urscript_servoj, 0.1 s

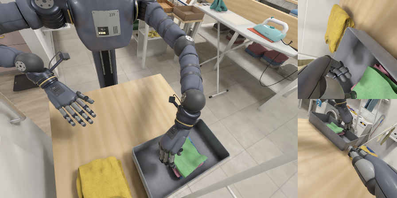R joints 58 83 -71 136 54 -39 46, 440 -217 903, 12 24 -96, 91 37 21, 30, tips 55 104 74, 27 144 97, 5 153 102, -18 145 97, -40 123 85. L joints 80 11 -78 46 -93 53 111, 752 42 885, 50 16 -85, -5 99 16, 30, tips 15 -24 124, 21 -69 125, 4 -69 125, -12 -70 121, -28 -71 109. Torso joints 628. Base. Camera 819 -158 1389, -52 36 -77, 44 89 12
servoj([1.0186, 1.4405, -1.2345, 2.3679, 0.9343, -0.6788, 0.8099]) # right
rq_move(176) # right
set_thumb([0.055, 0.104, 0.074]) # right
set_index([0.027, 0.144, 0.097]) # right
set_middle([0.005, 0.153, 0.102]) # right
set_ring([-0.018, 0.145, 0.097]) # right
set_little([-0.040, 0.123, 0.085]) # right
servoj([1.4039, 0.1955, -1.3663, 0.8026, -1.6182, 0.9167, 1.9286]) # left
rq_move(175) # left
set_thumb([0.015, -0.024, 0.124]) # left
set_index([0.021, -0.069, 0.125]) # left
set_middle([0.004, -0.069, 0.125]) # left
set_ring([-0.012, -0.070, 0.121]) # left
set_little([-0.028, -0.071, 0.109]) # left
set_torso([0.628])
set_base([0.000, 0.000, 0.0000])

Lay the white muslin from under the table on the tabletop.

rq_move(177) # right
set_index([0.027, 0.143, 0.097]) # right
servoj([1.4484, 0.2165, -1.3837, 0.8535, -1.6504, 0.9463, 2.1306]) # left
set_index([0.021, -0.070, 0.125]) # left
set_middle([0.004, -0.070, 0.126]) # left
set_little([-0.028, -0.072, 0.109]) # left
